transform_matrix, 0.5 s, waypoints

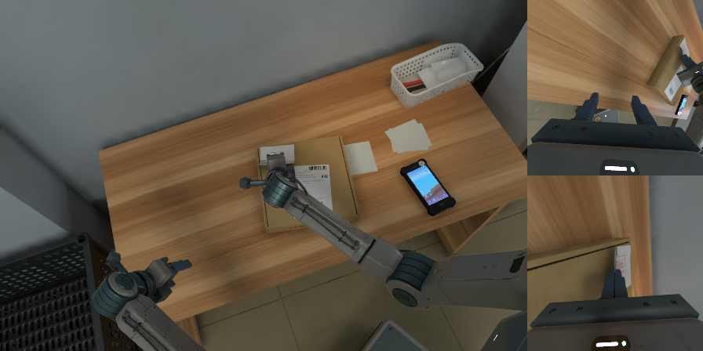R 751 -229 817, 54 -47 -70, 52 -46 72, 0. L 709 174 887, 2 -53 -85, -16 -84 52, 60. Camera 312 163 1904, 36 -28 -89, -74 -67 -9
right matrix: 0.664 0.521 0.537 0.751 0.748 -0.464 -0.475 -0.229 0.002 0.716 -0.698 0.817; gripper: 0.000
left matrix: 0.986 -0.164 0.018 0.709 -0.131 -0.841 -0.525 0.174 0.101 0.516 -0.851 0.887; gripper: 0.060

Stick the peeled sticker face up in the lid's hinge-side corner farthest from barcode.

right matrix: 0.664 0.520 0.537 0.750 0.747 -0.462 -0.477 -0.229 0.000 0.718 -0.696 0.817; gripper: 0.015
left matrix: 0.986 -0.164 0.018 0.709 -0.131 -0.842 -0.524 0.174 0.101 0.514 -0.852 0.887
